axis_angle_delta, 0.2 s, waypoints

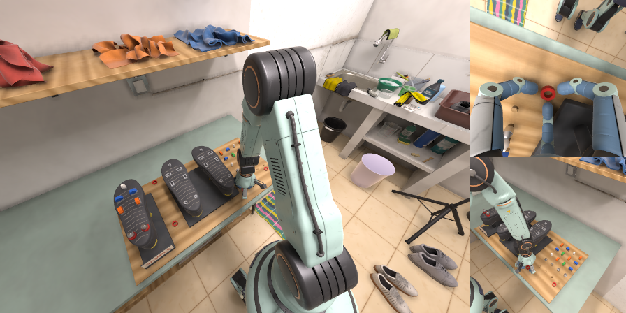R 324 -115 12, 0 0 -100, 17 99 0, 34, tips 0 -25 133, 21 12 133, -22 12 133. Base. Camera 35 163 714, 53 -40 -75, -60 -80 0

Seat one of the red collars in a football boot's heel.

position: 0.0 0.0 -0.3; rotation: -0.31 -0.91 -0.26 0.2; gripper: 3.4; thumb: 0.0 0.0 0.0; index: 0.0 0.0 0.0; middle: 0.0 0.0 0.0
base: 0.0 0.0 0.0
